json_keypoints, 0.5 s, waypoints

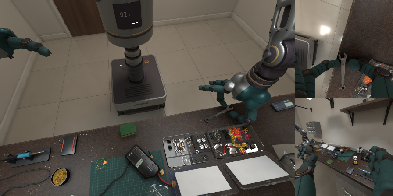R 564 -441 292, 83 55 -7, 55 -84 -3, 202, tips 0 -119 232, 37 116 235, 0 116 235, -37 116 235. L 745 403 2, 0 0 -100, 96 28 0, 28, tips 0 30 208, 37 -164 206, 0 -26 211, -37 -164 206. Camera 983 -31 620, -53 8 -84, 18 98 -3
{"right": {"points": [463.8, -507.0, 300.6, 503.1, -348.5, 295.3, 624.5, -534.0, 288.8], "thumb": [0.0, -119.1, 232.1], "index": [36.8, 116.4, 234.7], "middle": [0.0, 116.4, 234.7], "ring": [-36.8, 116.4, 234.7]}, "left": {"points": [744.9, 403.1, 122.1, 768.1, 409.7, 2.2, 722.0, 396.2, 2.1], "thumb": [0.0, 29.9, 207.9], "index": [36.8, -164.4, 206.4], "middle": [0.0, -26.4, 210.5], "ring": [-36.8, -164.4, 206.4]}}

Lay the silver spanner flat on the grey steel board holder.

{"right": {"points": [464.0, -507.0, 300.4, 503.3, -348.5, 295.1, 624.7, -534.0, 288.7], "thumb": [0.0, -119.0, 232.1], "ring": [-36.8, 116.3, 234.7]}, "left": {"points": [744.6, 402.5, 118.1, 766.8, 408.9, -1.9, 722.8, 396.0, -2.0], "thumb": [0.0, 27.4, 208.3], "middle": [0.0, -24.8, 210.7]}}
